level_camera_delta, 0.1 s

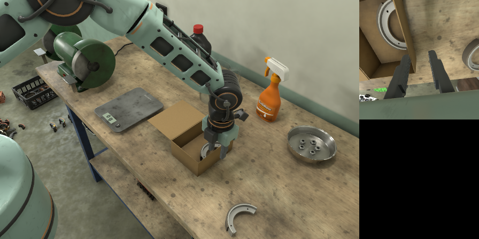R 104 621 511, 1 100 1, 68 0 -73, 32. Camera 704, 0 69 73, 100 1 0

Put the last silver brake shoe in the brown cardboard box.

R515511442499500501500
